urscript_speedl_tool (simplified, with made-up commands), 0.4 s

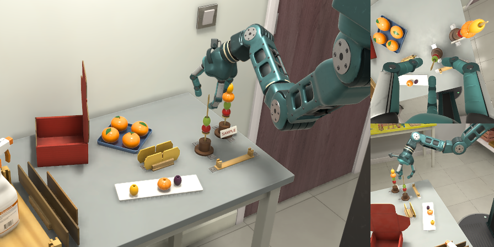R 133 860 1504, -15 97 17, 93 20 -31, 47, tips 0 -32 152, 28 16 152, -27 16 152. Camera 1047, 4 54 84, 100 -7 0

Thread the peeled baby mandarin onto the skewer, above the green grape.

speedl(in_tool([-0.147, 0.039, -0.024, -0.07, -0.16, -0.45]), a=5)
rq_move(174)
set_thumb([0.000, 0.000, 0.000])
set_index([0.000, 0.000, 0.000])
set_middle([0.000, 0.000, 0.000])
